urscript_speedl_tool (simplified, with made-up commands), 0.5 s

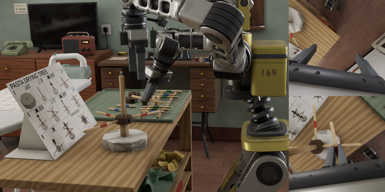R -8 432 1721, -42 90 12, 66 20 73, 9. L -31 255 1327, 0 100 0, 22 0 -98, 110. Base. Camera 1391, -1 24 97, 100 4 0

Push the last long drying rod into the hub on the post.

right: speedl(in_tool([-0.146, -0.190, 0.011, 0.01, 0.02, 0.22]), a=5)
right: rq_move(255)
left: speedl(in_tool([0.000, 0.000, 0.000, 0.00, 0.00, 0.00]), a=5)
left: rq_move(0)
set_base([0.000, 0.000, 0.000])
